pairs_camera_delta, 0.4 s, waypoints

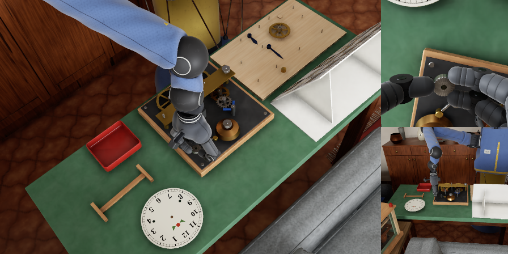R 16 65 1174, 9 52 85, -76 -51 40, 14, tips 0 -23 158, 15 13 160, -15 14 161. Camera 1929, -10 -53 -84

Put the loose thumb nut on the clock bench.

position x=+47 y=+58 z=-10 rotation rx=+4.0 ry=+25.6 rz=+40.6 grip=-14 thumb thumb_x=+0 thumb_y=+4 thumb_z=-2 index index_x=+0 index_y=-4 index_z=-2 middle middle_x=+0 middle_y=-6 middle_z=-3
